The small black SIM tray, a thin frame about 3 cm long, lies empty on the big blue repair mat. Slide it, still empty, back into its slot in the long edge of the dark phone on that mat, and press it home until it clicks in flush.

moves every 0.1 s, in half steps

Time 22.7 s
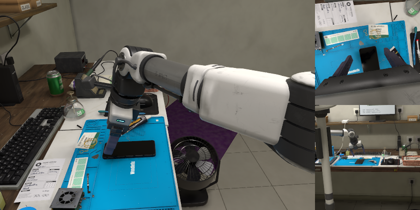C527 R466593385463591519494477597094e541533301

R504462475513504494500
R503484490
hold
R500498500
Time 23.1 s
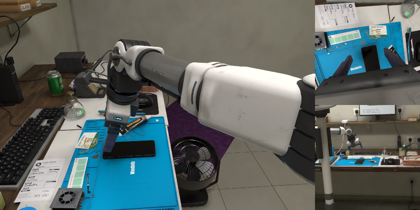C527 R467589383465591523494473596094e539530294

hold
hold
hold
hold
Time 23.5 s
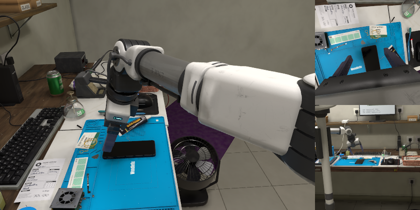C527 R467589382465591523494473596094e539530294

hold
hold
hold
hold
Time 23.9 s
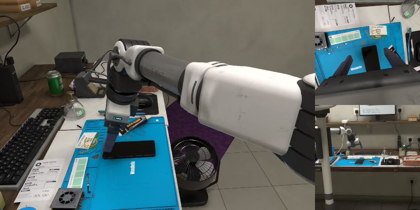C527 R467589382465591523494473596094e539530294

done
